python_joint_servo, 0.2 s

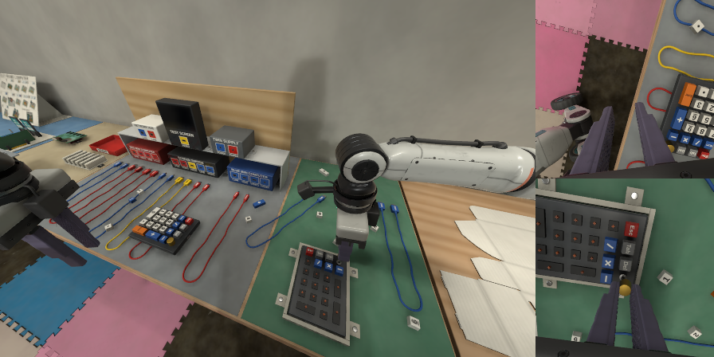R joints 91 50 -90 124 92 -100 11, 348 -225 70, -7 -15 -99, 89 -45 1, 15. L joints 92 70 -80 114 -84 101 -51, 398 336 126, 0 0 -100, 100 -9 0, 29. Torso joints 295. Base. Head -8 39. Camera 155 -12 475, 77 -11 -63, -14 -99 0
right.servo_j([1.586, 0.881, -1.566, 2.171, 1.611, -1.748, 0.193])
right.gripper.move(0.015)
left.servo_j([1.606, 1.228, -1.392, 1.986, -1.472, 1.758, -0.888])
left.gripper.move(0.029)
torso.move(0.295)
base.move(0.000, 0.000, 0.000)
head.move(-0.145, 0.683)

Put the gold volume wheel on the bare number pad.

right.servo_j([1.579, 0.875, -1.568, 2.168, 1.612, -1.744, 0.208])
right.gripper.move(0.000)
